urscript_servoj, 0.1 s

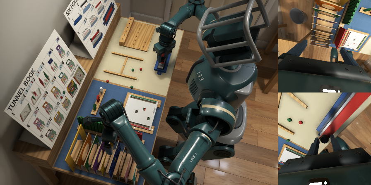R joints 61 61 -62 138 -97 101 -68, 306 -214 898, 0 1 -100, -64 -77 -1, 38. L joints 110 72 -82 105 -76 115 -143, 384 372 1084, -1 0 -100, 0 -100 0, 110. Torso joints 346. Base. Camera 223 770 2067, 11 -53 -84, -97 -26 4
servoj([1.0705, 1.0672, -1.0888, 2.4064, -1.6994, 1.7550, -1.1831]) # right
rq_move(168) # right
servoj([1.9269, 1.2548, -1.4360, 1.8295, -1.3177, 2.0052, -2.5039]) # left
rq_move(0) # left
set_torso([0.346])
set_base([0.000, 0.000, 0.0000])

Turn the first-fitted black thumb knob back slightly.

servoj([1.1059, 1.0667, -1.0588, 2.4080, -1.6432, 1.7857, -1.1497]) # right
